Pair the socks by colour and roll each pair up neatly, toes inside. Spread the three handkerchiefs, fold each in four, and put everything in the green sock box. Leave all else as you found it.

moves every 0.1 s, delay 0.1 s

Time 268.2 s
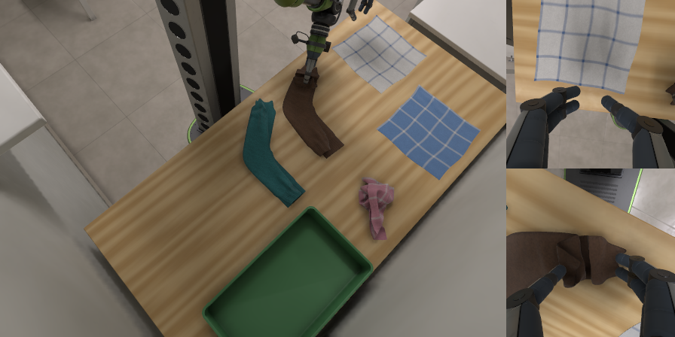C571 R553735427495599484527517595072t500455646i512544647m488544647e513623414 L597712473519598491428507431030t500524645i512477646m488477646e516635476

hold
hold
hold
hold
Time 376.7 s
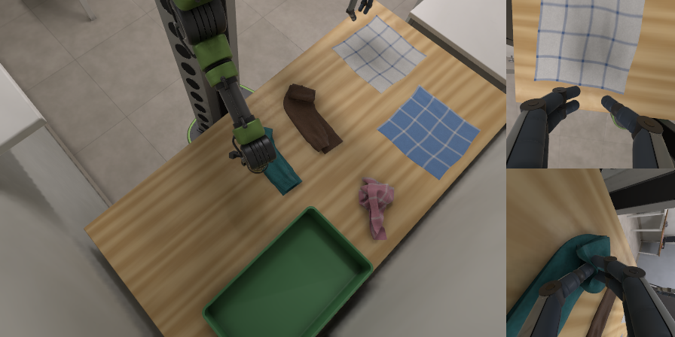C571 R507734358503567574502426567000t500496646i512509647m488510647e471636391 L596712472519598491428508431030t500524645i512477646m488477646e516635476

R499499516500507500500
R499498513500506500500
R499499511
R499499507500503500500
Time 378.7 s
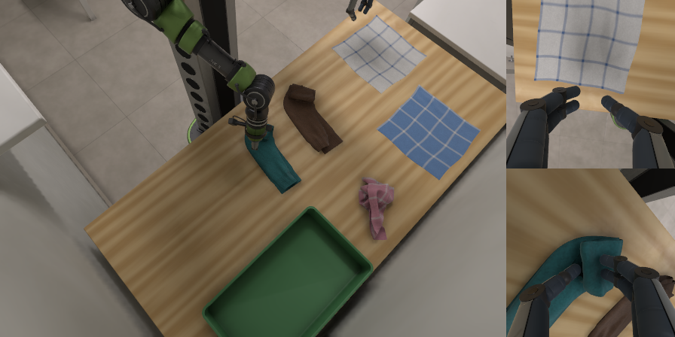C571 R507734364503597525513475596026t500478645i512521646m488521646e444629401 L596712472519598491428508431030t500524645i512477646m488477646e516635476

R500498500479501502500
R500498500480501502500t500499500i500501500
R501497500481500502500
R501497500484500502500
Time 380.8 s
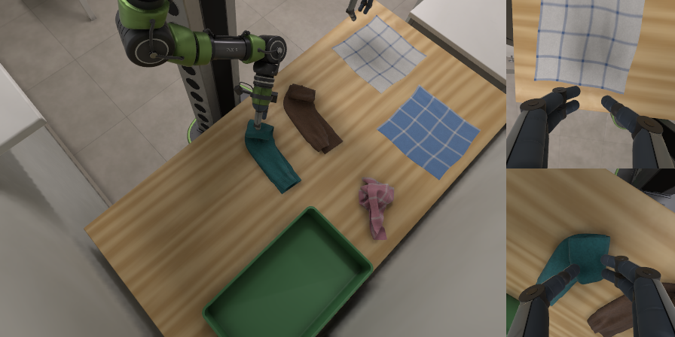C571 R509726372496598480520520596030t500476645i512523646m488523646e446631371 L596712472519598491428508431030t500524645i512477646m488477646e516635476

hold
R500500501500500500500
hold
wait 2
R499499497503500499500
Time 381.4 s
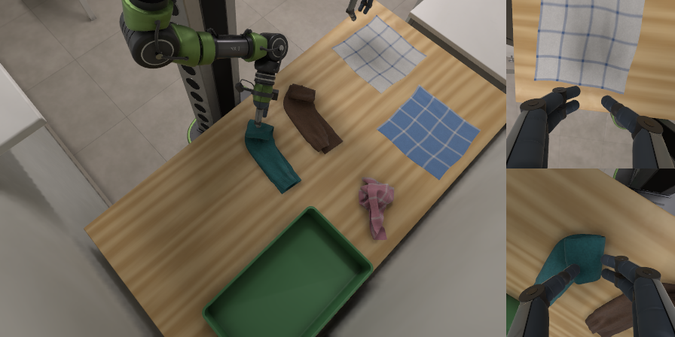C571 R509727374495598479520521596030t500476645i512523646m488523646e448631371 L596712472519598491428508431030t500524645i512477646m488477646e516635476

R498498492506500499500
R496498487510500498500
R495498483514500497500
R495499481516500496500
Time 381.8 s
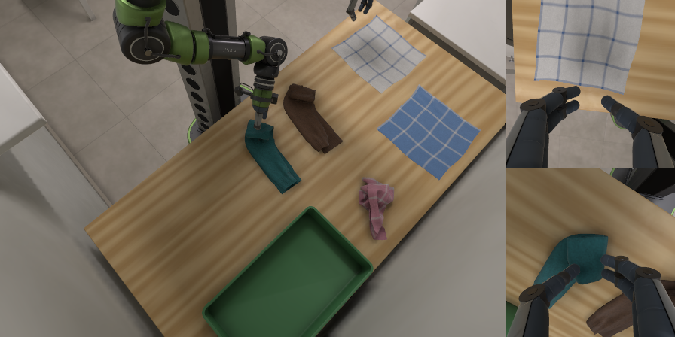C571 R508726371497599487521513597030t500476645i512523646m488523646e444630372 L596712472519598491428508431030t500524645i512477646m488477646e516635476

R495499481518500496500
R496500482518500496500
R497502482518500496500
R497503484517500496500
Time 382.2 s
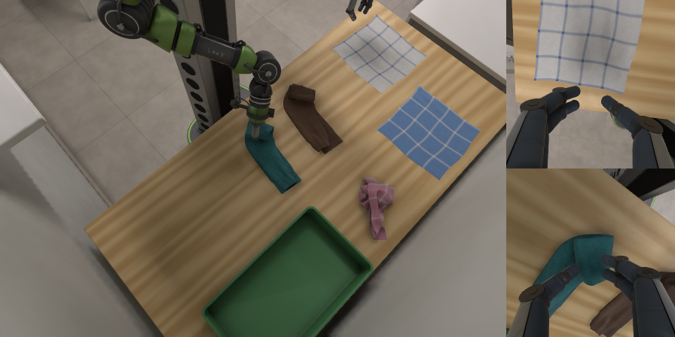C571 R507726366501600509521491597030t500476645i512523646m488523646e436628387 L596712472519598491428508431030t500524645i512477646m488477646e516635476

R497505485515500496500
R497505488513500497500
R498504491510500497500
R499502495
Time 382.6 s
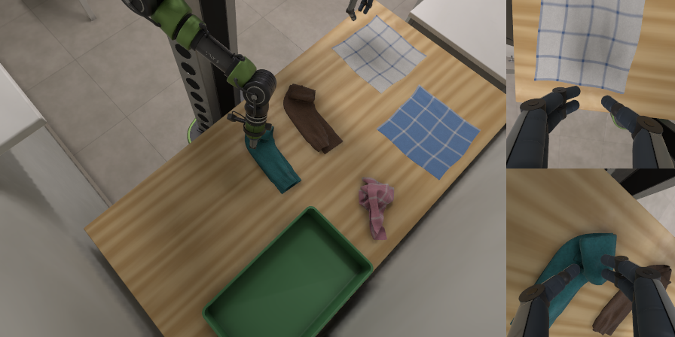C571 R506728361505596527520472594030t500476645i512523646m488523646e442628403 L596712472519598491428508431030t500524645i512477646m488477646e516635476

hold
hold
R499500500500500500500
hold
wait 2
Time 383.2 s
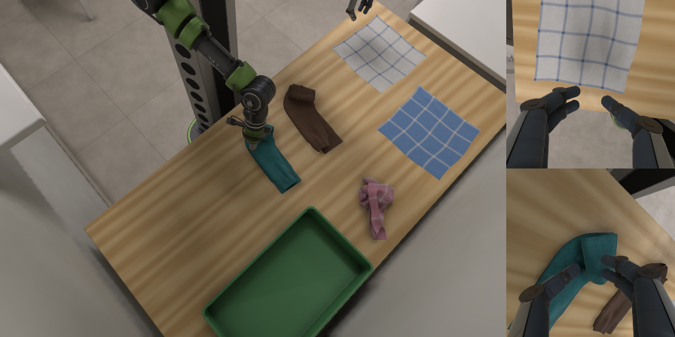C571 R506728360506595530519469593030t500476645i512523646m488523646e446629406 L596712472519598491428508431030t500524645i512477646m488477646e516635476

R500503500
R501506500
R502510501501500500500
R502513501
R502516501
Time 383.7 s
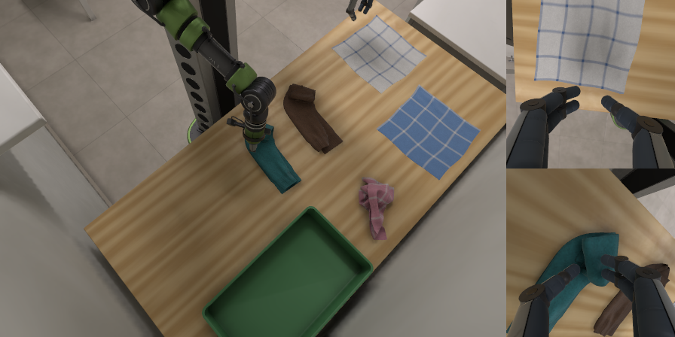C571 R507730361506595531520468593030t500476645i512523646m488523646e447629404 L596712472519598491428508431030t500524645i512477646m488477646e516635476

R502517500501500500500
R501514501
R501510500
R500506500
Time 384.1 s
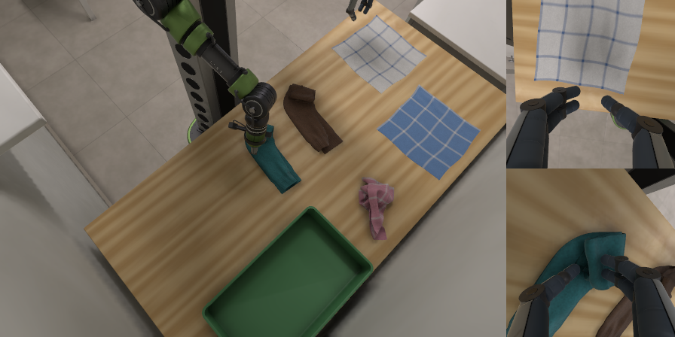C571 R507735361506595532519467593030t500476645i512523646m488523646e449630403 L596712472519598491428508431030t500524645i512477646m488477646e516635476

hold
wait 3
Rt500498501m500500501
hold
hold
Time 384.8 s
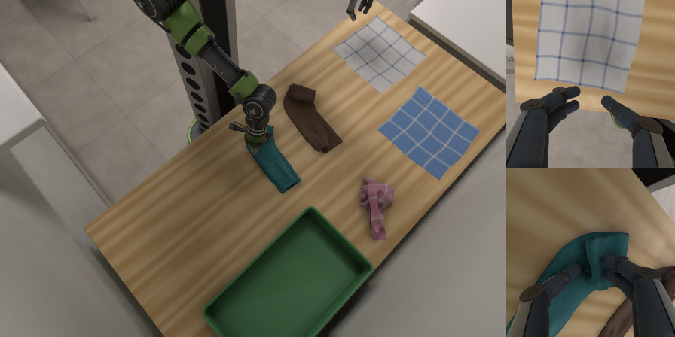C571 R507737361506595532520468593028t500477645i512523646m488522647e450631402 L596712472519598491428508431030t500524645i512477646m488477646e516635476

Rt500497501
Rt500501501i500498500m500496500
Rt500504500i500495500m500494499
R499502499t500505500m500494499
R499502498t500505500i500495500m500494500
R499502497501500499500t500504500i500495500m500495500
R499502497t500504500i500495500m500495500
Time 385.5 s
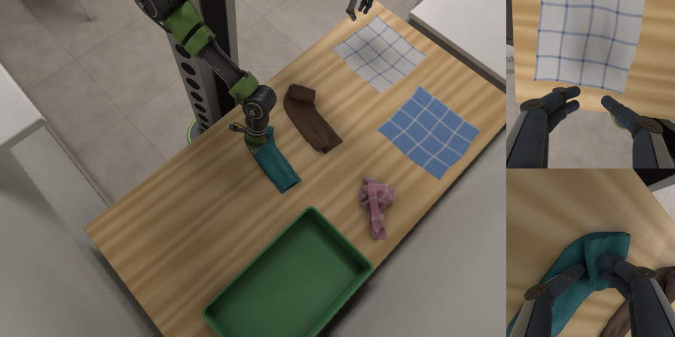C571 R507737360507595532520467592017t500483645i512517647m488517647e450631402 L596712472519598491428508431030t500524645i512477646m488477646e516635476

R498502497t500504500i500495500m500494499
Rt500504501i500495500m500494500
R498501497t500504501i500494500m500494500
R498502497t500505500i500494499m500494499
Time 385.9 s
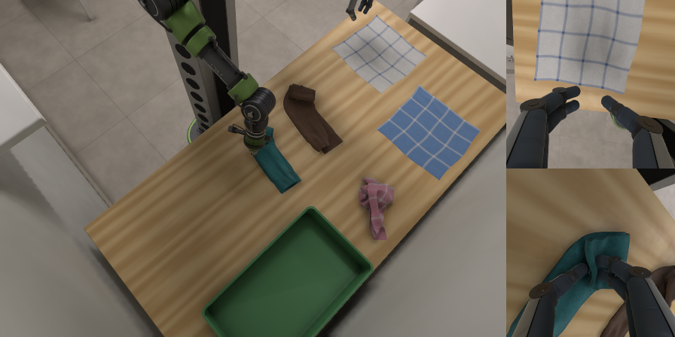C571 R507737359507594533519467592010t500488646i512514647m488514648e451631403 L596712472519598491428508431030t500524645i512477646m488477646e516635476

R498502496501500500500t500506500i500493499m500492499
Rt500506500i500493499m500492499
R499502497t500506500i500493499m500497499
R499503498t500504498i500495498m500493497
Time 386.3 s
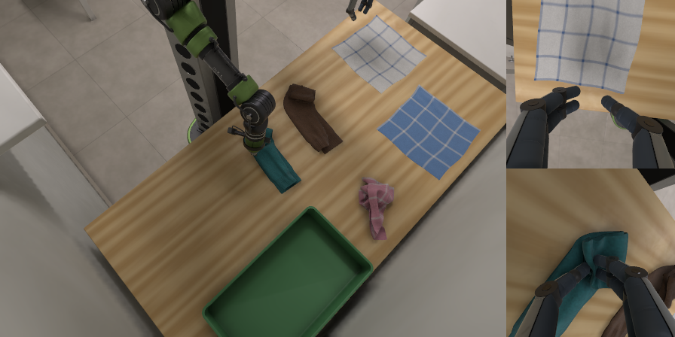C571 R507737358507594534519466592004t500492647i512512648m488513649e453631403 L596712473519598491428508431030t500524645i512477646m488477646e516635476

R499503498t500514493i500486495m500484494
Rt500522487i500479490m500477490
Rt500526484i500475488m500473488
Rm500474488
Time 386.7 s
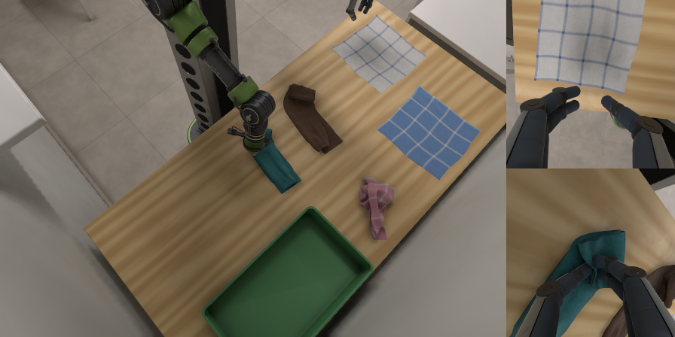C571 R507737358507594534519465592000t500496645i512509647m488512648e453631403 L596712473519598491428508431030t500524645i512477646m488477646e516635476

Rt500523486
Ri500479490
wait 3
R499499499502499500500
R499496500504499499500
R499493500507499499500
R500491501509500498500
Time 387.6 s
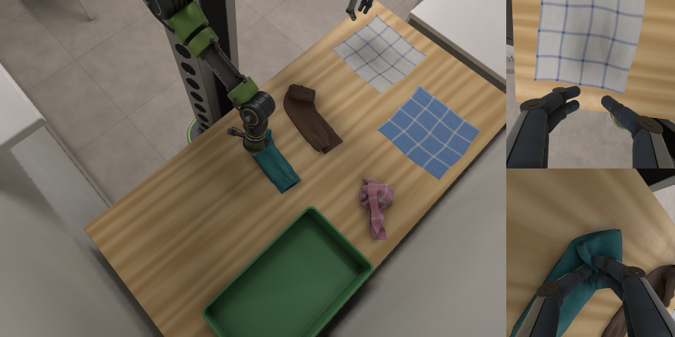C571 R507737358508593537518463591000t500496645i512508647m488511648e454631404 L596712472519598491428508431030t500524645i512477646m488477646e516635476

R500490502511500498500
R500490503513500498500
R500491504514500498500
R500493504514500497500
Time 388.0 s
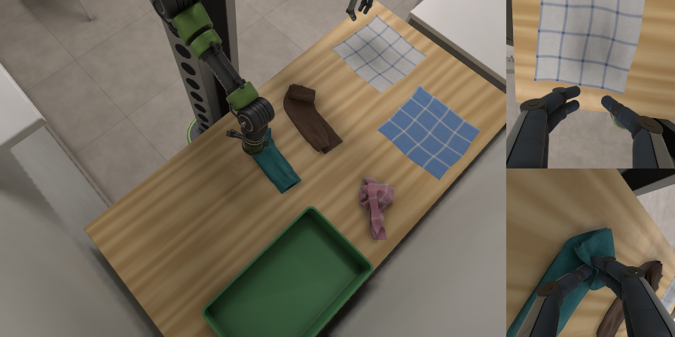C571 R507734359510588547518452586000t500496645i512508647m488511648e457632405 L596712472519598491428508431030t500524645i512477646m488477646e516635476

R500495505513500497500
R500497506512500498500
R500497505510500498500
R500498504508500498500
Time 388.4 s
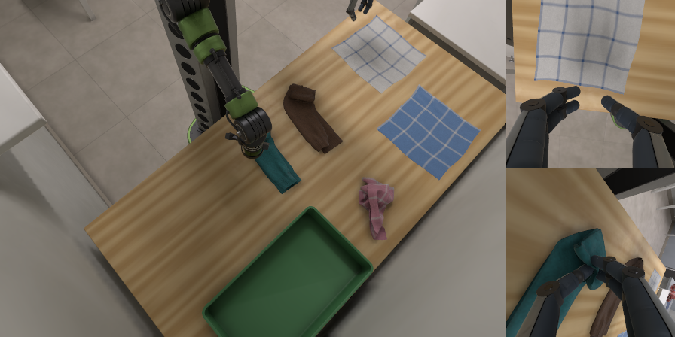C571 R507731361513578561516438577000t500496645i512508647m488511648e463633402 L596712472519598491428508431030t500524645i512477646m488477646e516635476

hold
hold
hold
hold
